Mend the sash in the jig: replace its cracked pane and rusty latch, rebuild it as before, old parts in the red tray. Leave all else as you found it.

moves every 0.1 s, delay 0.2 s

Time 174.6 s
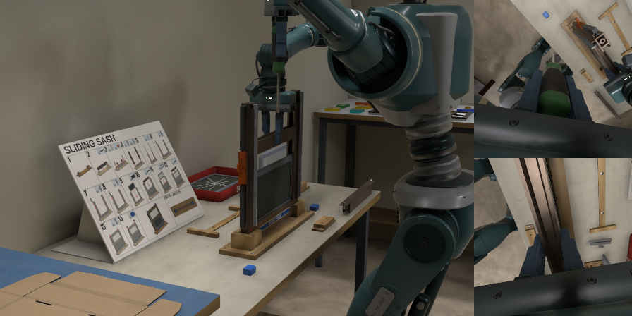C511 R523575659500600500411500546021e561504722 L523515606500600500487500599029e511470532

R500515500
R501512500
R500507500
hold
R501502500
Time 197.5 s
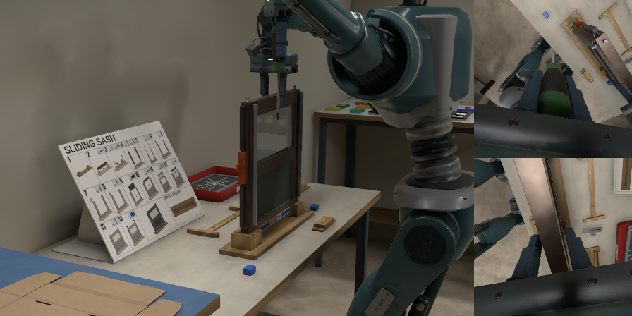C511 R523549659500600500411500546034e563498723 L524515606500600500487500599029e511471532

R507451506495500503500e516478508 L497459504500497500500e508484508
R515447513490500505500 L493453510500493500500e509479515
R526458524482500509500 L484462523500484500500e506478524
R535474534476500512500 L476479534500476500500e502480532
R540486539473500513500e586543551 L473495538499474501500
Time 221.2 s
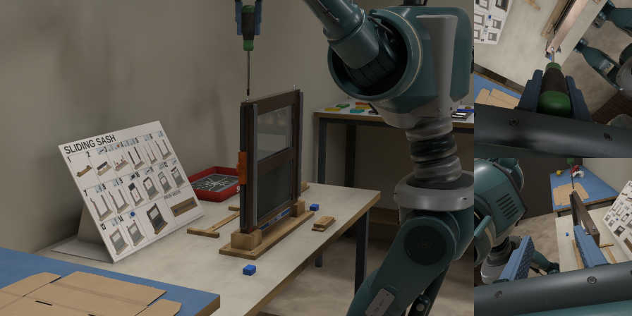C511 R575513710455521413411500546056e666524731 L508505627500600500600500495029e514458552

L500500501500440501500e498501501
L499500501500439500500e501499501
L500499501501439500500e500499500
L500500501501440500500e498502500
L500500500500440500500e499501500
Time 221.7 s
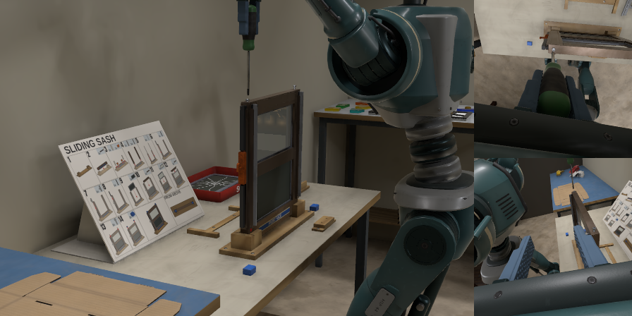C511 R575513710455521413411500546056e666524731 L508504627500600500550500586029e515457553

L499502500500439500500e500500501
L499503501500443501500e498501500
L500503500500464501500
L500501500500486500500
hold
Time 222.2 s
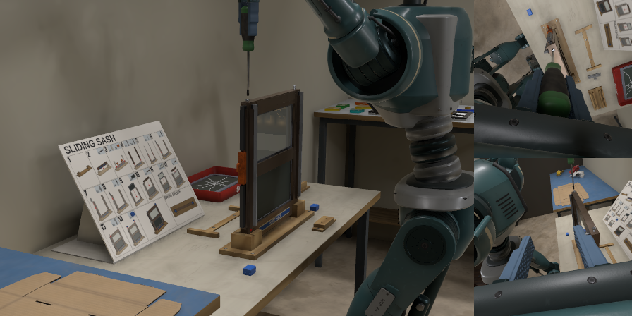C511 R575513710455521413411500546056e666524731 L508505627500600500448500585029e514457553

hold
L500505500
L500510499500504500500
L500508499500524500500
L500504499500547499500
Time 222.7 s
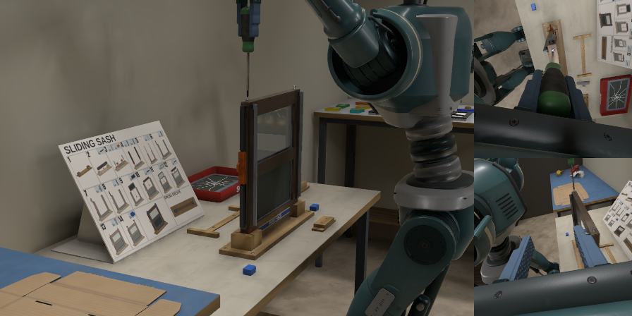C511 R575513710455521413411500546056e666524731 L508506628500600500438500578029e514457553

L500504500499559499500
L500504500499561499500e485516502
L500504499499561499500e487515501
L501504499499561499500e487516502
L500504499499561499500e487517503
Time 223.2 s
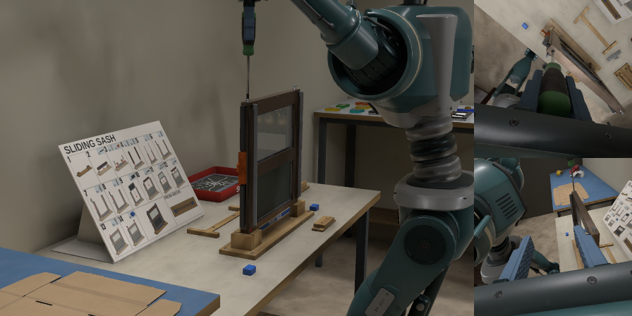C511 R575513710455521413411500546056e666524731 L508507627500600500509500600029e507464553

L500504499499561499500e488516503
L499504499499561499500e489515503
L500504499499562499500e489515504
L499504499499562499500e489516505
L499504499499561499500e491513504
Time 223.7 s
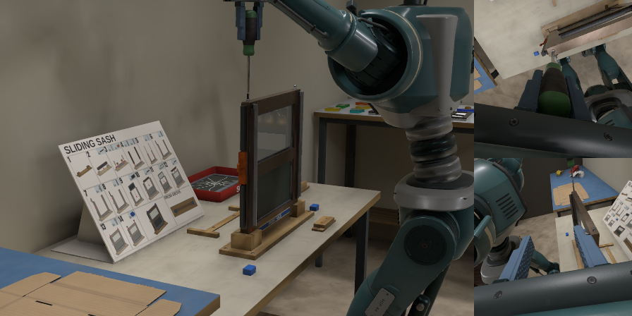C511 R575513710455521413411500546056e666524731 L508507627499600501593500538029e502471554

L499504499499561499500e496507502
L499504499499561500500e500501501
L499504499499561500500e499501501
L499504499498562500500e500499501
L499504499498562500500e498502502
